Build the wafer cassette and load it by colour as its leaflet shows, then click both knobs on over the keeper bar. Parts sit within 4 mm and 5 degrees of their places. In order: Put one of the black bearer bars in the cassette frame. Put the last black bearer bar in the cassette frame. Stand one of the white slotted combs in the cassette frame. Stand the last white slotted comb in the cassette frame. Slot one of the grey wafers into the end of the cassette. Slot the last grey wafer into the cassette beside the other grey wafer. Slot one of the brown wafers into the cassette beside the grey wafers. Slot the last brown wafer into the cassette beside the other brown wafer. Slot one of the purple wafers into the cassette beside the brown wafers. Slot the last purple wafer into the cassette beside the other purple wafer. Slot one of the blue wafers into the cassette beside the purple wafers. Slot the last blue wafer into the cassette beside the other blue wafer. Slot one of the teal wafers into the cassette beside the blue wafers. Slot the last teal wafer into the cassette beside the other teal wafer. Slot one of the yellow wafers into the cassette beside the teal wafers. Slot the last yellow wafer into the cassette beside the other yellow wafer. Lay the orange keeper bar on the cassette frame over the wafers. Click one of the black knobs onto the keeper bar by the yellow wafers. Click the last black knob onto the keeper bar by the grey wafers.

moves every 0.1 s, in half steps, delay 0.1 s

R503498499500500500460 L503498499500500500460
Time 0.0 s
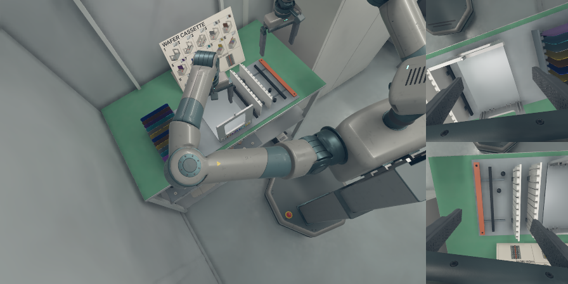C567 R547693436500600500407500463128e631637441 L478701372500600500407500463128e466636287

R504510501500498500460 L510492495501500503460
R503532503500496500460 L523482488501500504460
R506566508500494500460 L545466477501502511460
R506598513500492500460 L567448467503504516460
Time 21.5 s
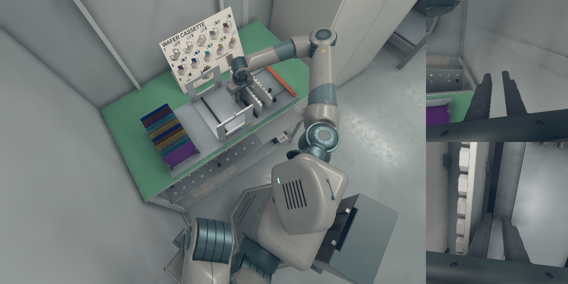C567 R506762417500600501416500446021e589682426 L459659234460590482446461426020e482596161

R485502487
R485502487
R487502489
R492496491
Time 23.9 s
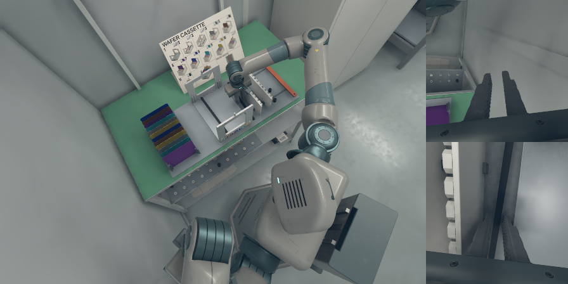C567 R507765417509599505412511454020e583682427 L459659234460590482446461426020e482595161

hold
hold
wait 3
R501480498
R501458498
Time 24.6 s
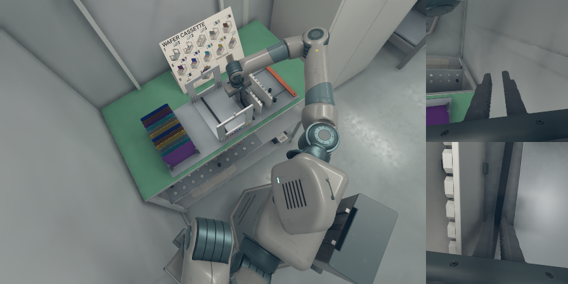C567 R507765417509599505412511453011e583682427 L459659234460590482446461426020e482595161

R501422498
R501392498
R501372498
R503366497500498500500e503454497
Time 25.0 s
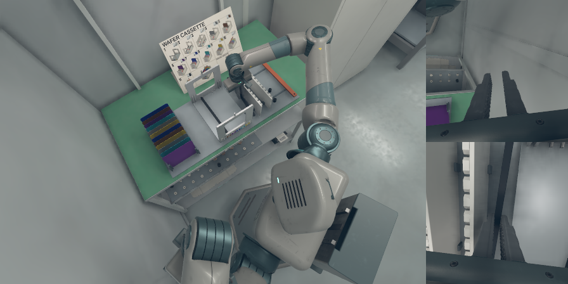C567 R507751417509599505412510454011e584679427 L459659234460590482446461426020e482595161

R506374500497488501500
R513388506497478503500
R518416510495468503500
R523442514494460504500
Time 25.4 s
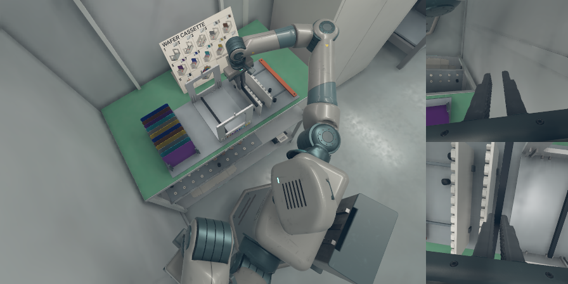C567 R508731418507600505416509447011e587672426 L459659234460590482446461426020e482595161

R523464514494456504500
R522476511494456506500
R513484506496456507500
R499486497496458505500
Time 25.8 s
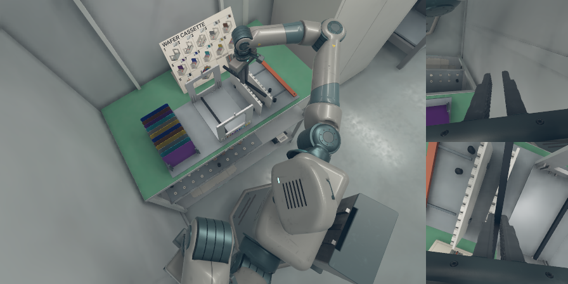C567 R511725420504600503429505429011e592672425 L459659234460590482446461426020e482595161

R466488476496464505500
R432492457497474503500e437482511
R406498440497484501500e407474514
R394508432e391476513
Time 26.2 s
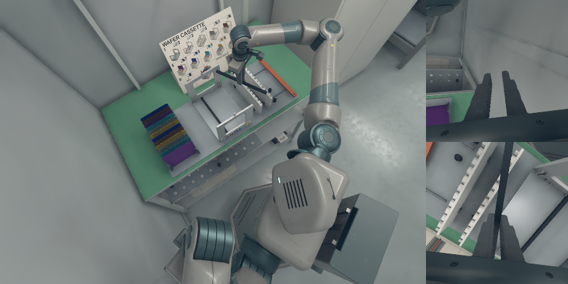C567 R507724418500600500446501416011e590671425 L460659234459590482446461426020e482595161

R398532433e396488510
R408558439
R424584448
R440598459
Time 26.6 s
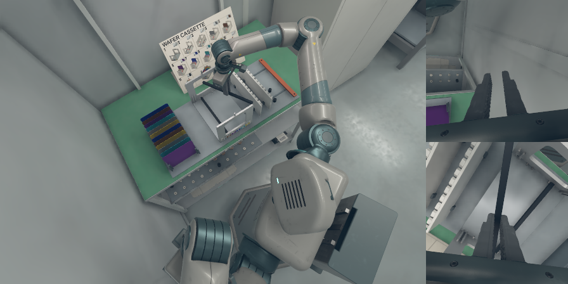C567 R488730406501600500449501414011e572668427 L459659234460590482446461426020e482595161

R455590469
R469570478
R483540486
hold
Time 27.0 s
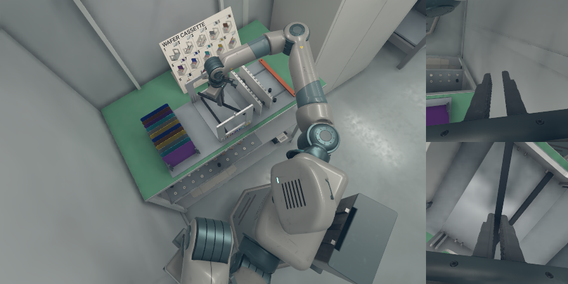C567 R481745401501600500449500414011e562674427 L459659234460590482446461426020e482596161

hold
hold
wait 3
R503498499
R502498501
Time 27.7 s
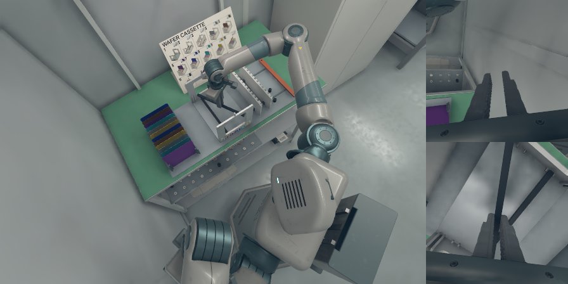C567 R480746401500600500449500414011e561675427 L459659234460590482446461426020e482596161

hold
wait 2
R504514499502508501500
R510530501502518501500
R515548505501530503500
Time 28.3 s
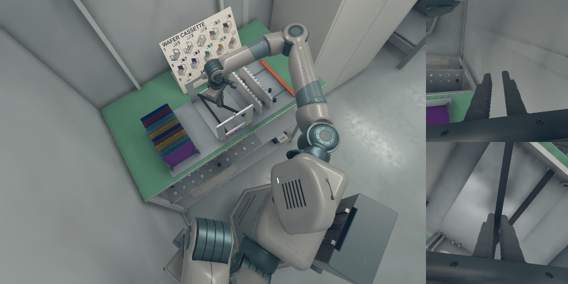C567 R480746401500600500449500414011e561675427 L459659234460590482446461426020e482596161

R518556510501540503500e518520502
R524550512501544503500
R525538514500546500500
R527524515500544500500
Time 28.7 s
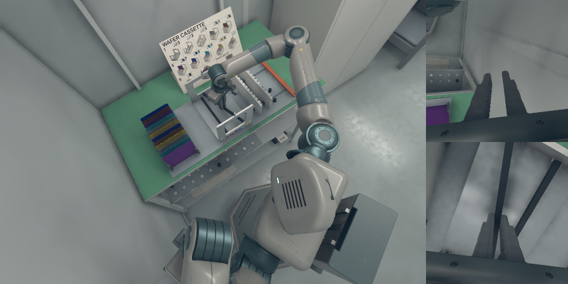C567 R483755403500600501432500427011e564679428 L459659234460590482446461426020e482596161

R525516512500538500500
R520514509500526500500
R513518506500516500500
R506518502
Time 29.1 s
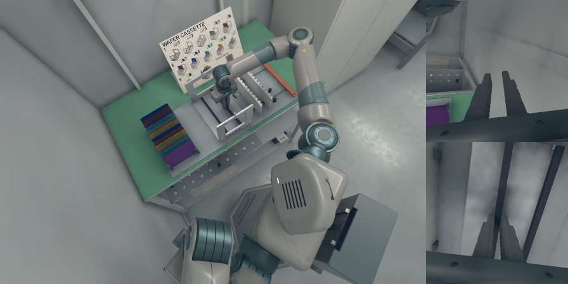C567 R487759405500600501417500444011e568680428 L459659234460590482446461426020e482596161

R502516501
R501510498
hold
hold
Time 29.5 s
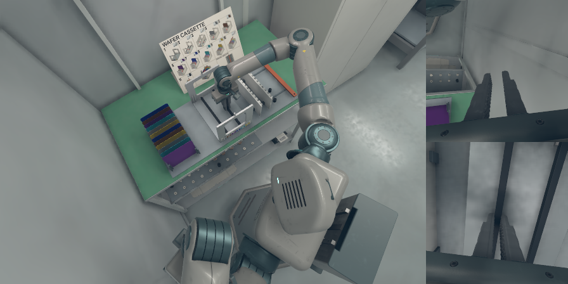C567 R488762406500600501415500447011e569682428 L459659234460590482446461426020e482596161

hold
hold
R501498498502500501515
hold
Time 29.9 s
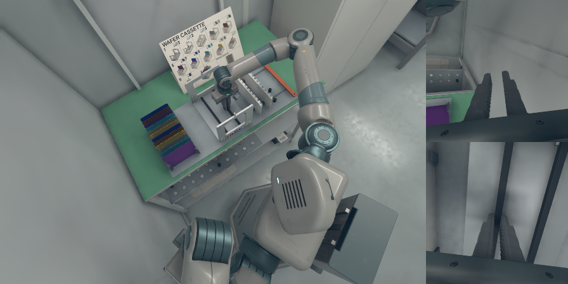C567 R488763406500600500415500447012e569682428 L459659234460590482446461426020e482596161

hold
R501498498
R501490498
R501474498
R503448499
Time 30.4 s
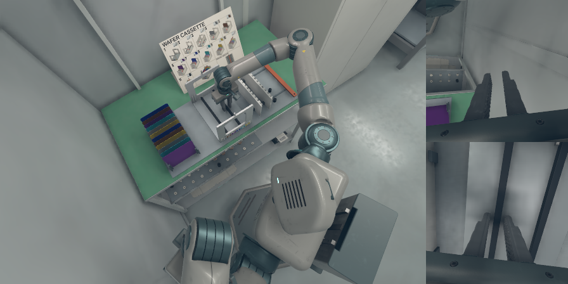C567 R488763406500600501415501447026e568682428 L459659234460590482446461426020e482596161

R504418499
R515398507e520456498
R536396518
R560410534500500500506
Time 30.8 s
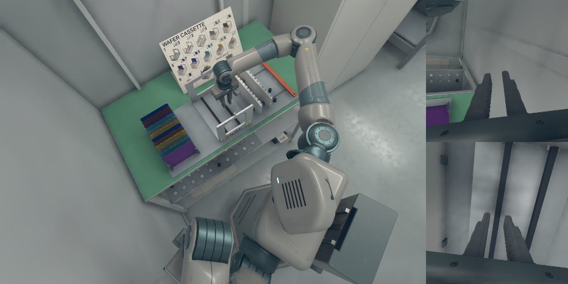C567 R488751406500600501415500447026e570678428 L459659234460590482446461426020e482596161

R581436547498500499500
R595456556
R600470560
R592476553
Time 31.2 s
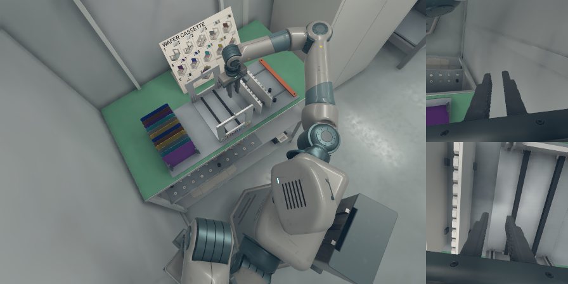C567 R500739414499600501415500447032e584674427 L459659234460590482446461426020e482595161

R573482540
R548488526
hold
R509496505
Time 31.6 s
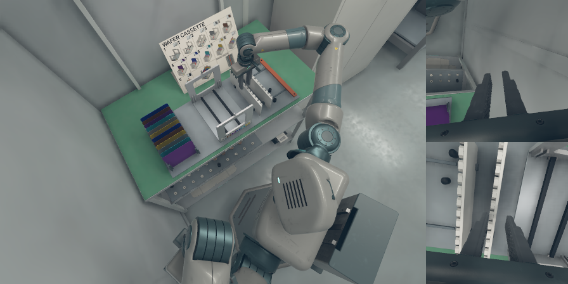C567 R513736422499600500415500447032e598676424 L460659234460590482446461426020e482595161

hold
hold
hold
R501512496
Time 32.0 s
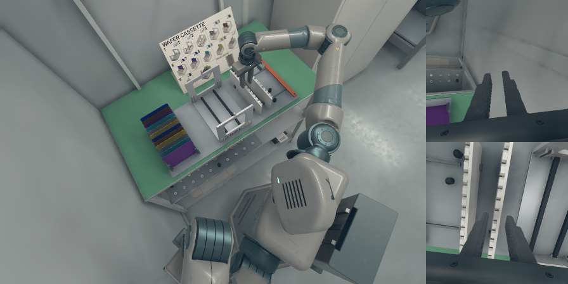C567 R514736423500600500415500447032e599676424 L459659234460590482446461426020e482595161

R501528496
R501548496
R501556498
R501554498
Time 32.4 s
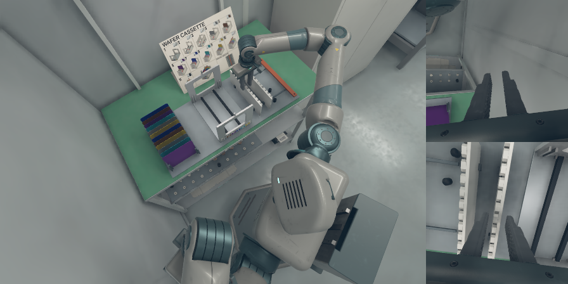C567 R514741423500600500415500447032e599677424 L459659234460590482446461426020e482595161

R501546498
R501528498
hold
hold
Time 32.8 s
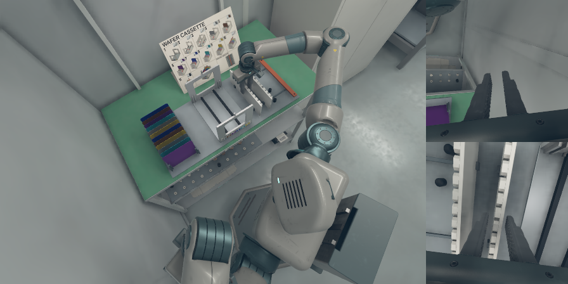C567 R514749423500600500415500447032e599680424 L459659234460590482446461426020e482595161

R501498496500500500468
hold
hold
hold
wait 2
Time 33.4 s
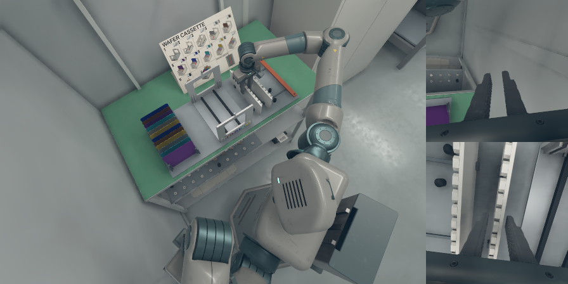C567 R514749422500600500415500447021e599680424 L459659234460590482446461426020e482595161

hold
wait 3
R501478498e498488499
R501454498500496500500
R497416497500488500500
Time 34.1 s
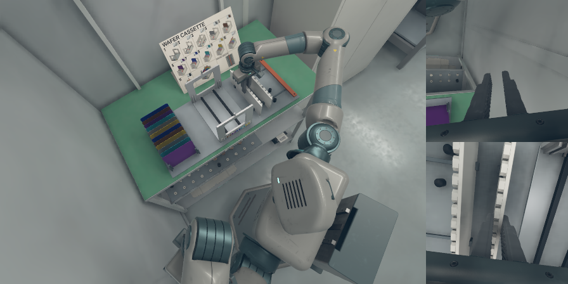C567 R514749422500600500415500447014e599679424 L459659234460590482446461426020e482595161

R494390492500476500500
R489378490502464501500
R483382486502458501500
R466398476500456500500
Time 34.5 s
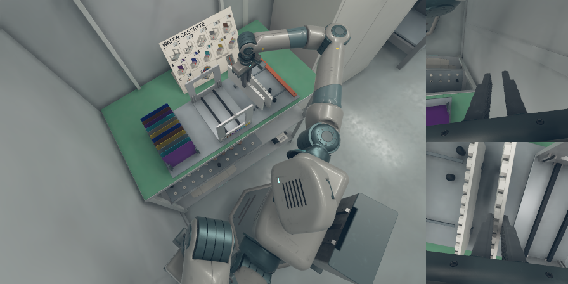C567 R513733422500600500422500438014e598675424 L459659234459590482446461426020e482596161

R445418463500458500500e431458511
R417454446500470500500e407460514
R399488436e393468514
R389512428e379480511
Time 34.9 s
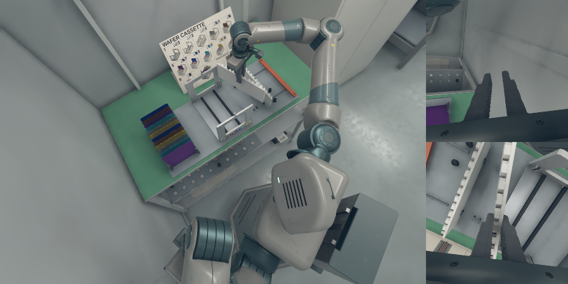C567 R505720417500600500439500421014e588669426 L459659234459590482446461426020e482596161

R385524425e376484506
R384526425
R389526426
R406522438
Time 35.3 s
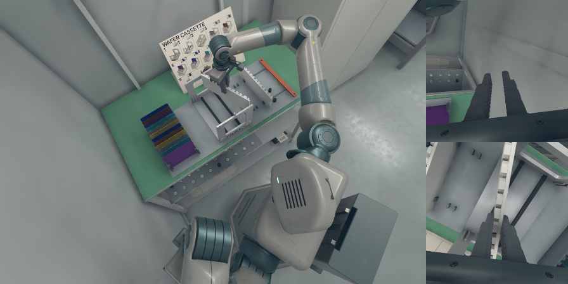C567 R486723405500600500441500420014e567666427 L459659234460590482446461426020e482595161

R429516452
R459508472
hold
hold
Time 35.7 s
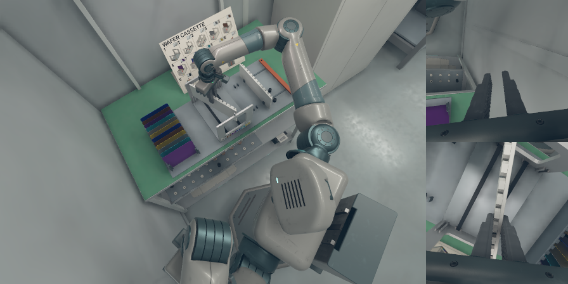C567 R473727396500600500441500420014e552666425 L459659234460590482446461426020e482596161

hold
hold
hold
R492496493502506501500
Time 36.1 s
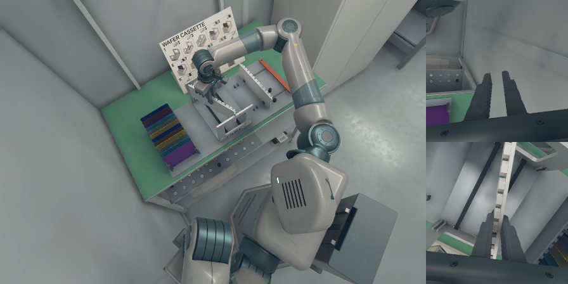C567 R472727396500600500441500420014e552666425 L459659234460590482446461426020e482596161

R482496486502516501500
R469496478502526501500
R461498473502534501500
R459500472502538501500e449490488
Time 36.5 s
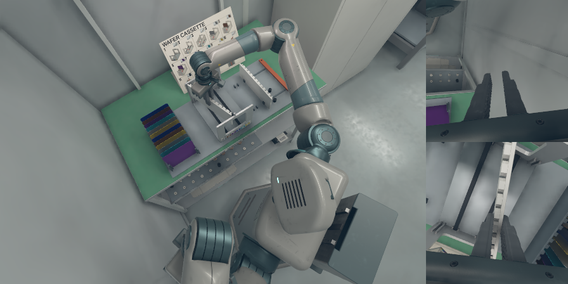C567 R469728394500600501433500426014e548666425 L459659234460590482446461426020e482596161

R464500476502538501500e456488488
R478502482502534501500e468490490
R489506490502526501500
R497510497
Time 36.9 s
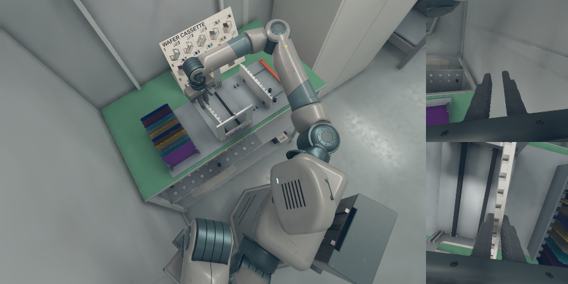C567 R463729390500600501419501442014e541664423 L459659233460590482446461426020e482595161

R500514500
R502514501
R502514501
hold
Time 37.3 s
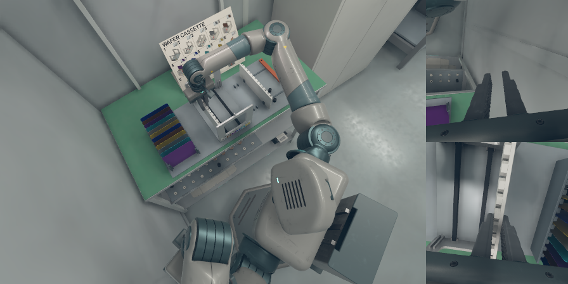C567 R463731390500600501416501446014e540665423 L459659234460590482446461426020e482596161

R503504499502500501500
hold
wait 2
R502514501
R502528501499500502500
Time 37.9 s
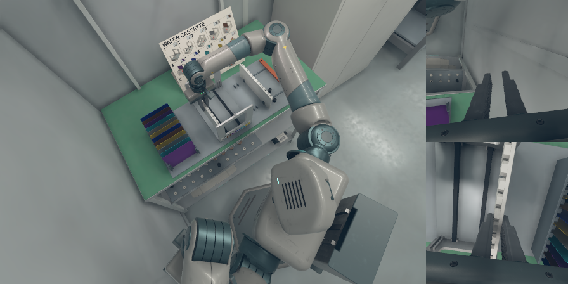C567 R463732390500600502416501446014e540666423 L459659233460590482446461426020e482596161

R503542499
R503552499500500500500
R503552499
R501542498498500499500
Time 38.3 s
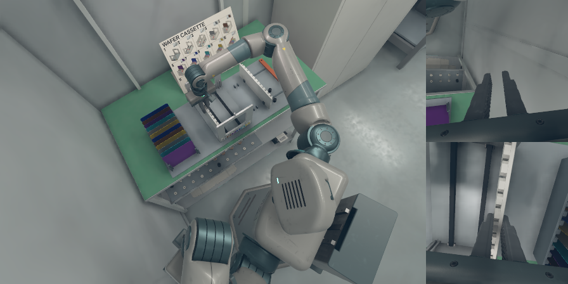C567 R463739390500600501416501446014e540670423 L459659234460590482446461426020e482596161

R503528499
R503518499
hold
hold
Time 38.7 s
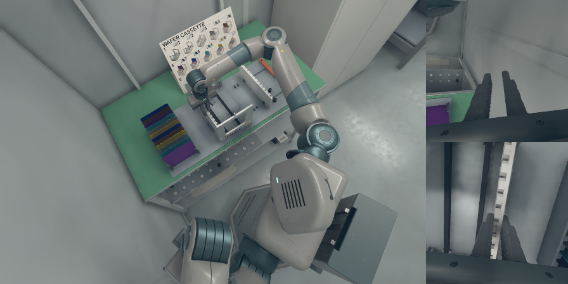C567 R463746390500600501416500446014e540673424 L459659234460590482446461426020e482596161

hold
hold
R501498498500500500514
hold
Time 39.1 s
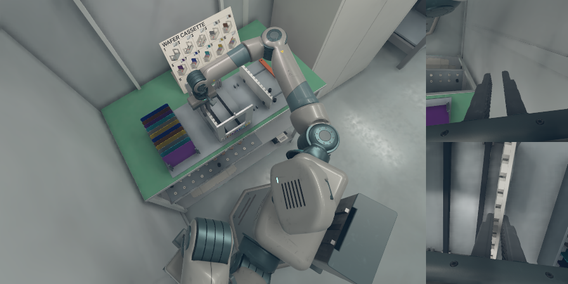C567 R463747390500600500416500446014e540674424 L459659234460590482446461426020e482596161

hold
hold
R503490499
R503472499e497478497
R503442499e497464495
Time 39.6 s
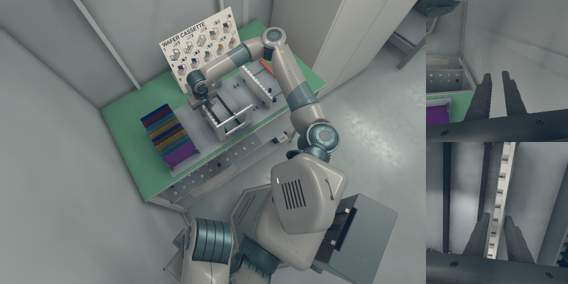C567 R463747390500600500416500446028e540674424 L459659233460590482446461426020e482596161

R503412499
R515394507
R538392521
R566414538500500500504
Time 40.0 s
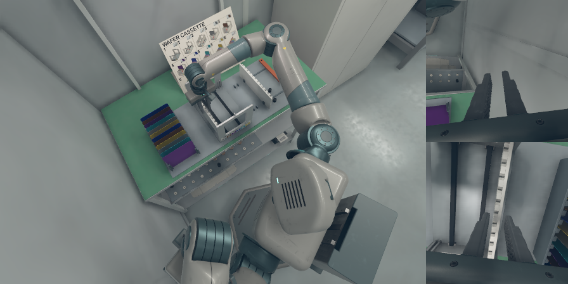C567 R463734390500600500416500446028e541667423 L459659233460590482446461426020e482596161

R590448552
R604476563
R610494569e618512513
R610504569
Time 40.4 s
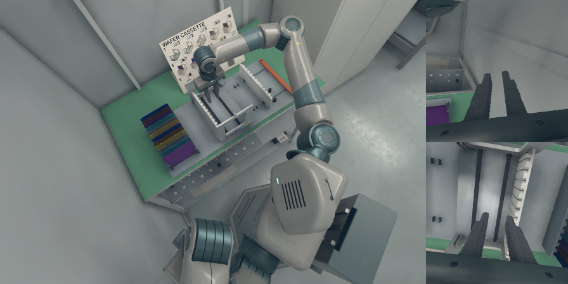C567 R476724398500600500416500446032e556664426 L459659233460590482446461426020e482596161

R611512567
R611520567
R611526567
R611528567
